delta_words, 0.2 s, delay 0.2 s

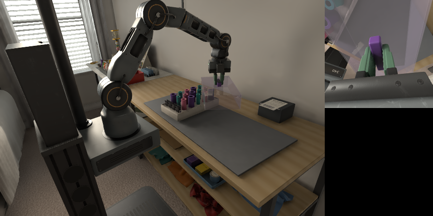R 249 305 893, 0 100 0, 99 0 -12, 18. Base. Camera 510, -4 43 90, 100 8 0

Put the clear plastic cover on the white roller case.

R left 45 away 47 cw 18 close 8
